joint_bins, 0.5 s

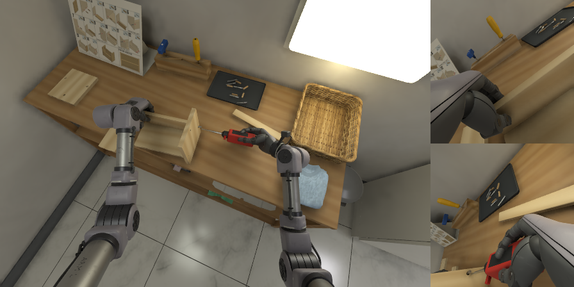R joints 8 1 98 49 -61 63, 561 -104 862, 19 98 -11, 79 -22 -57, 22, tips 0 25 122, 21 47 118, 5 75 126, -14 78 122, -33 70 109. L joints 29 7 77 19 -65 -18, 656 285 837, 10 -5 -99, -96 26 -11, 9, tips 15 -35 124, 22 -59 124, 5 -59 125, -12 -60 120, -30 -56 109. Torso joints 438. Base. Head 0 66. Camera 219 0 1528, 41 0 -91, 0 -100 0

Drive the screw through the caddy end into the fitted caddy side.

144 130 118 123 88 181 18 128 128 128 128 128 128 128 128 128 128 128 128 128 128 128 128 128 128 128 128 128 0 128 127 127 128 128 128 128 127 129 128 128 128 128 128 128 128 128 128 128 128 128
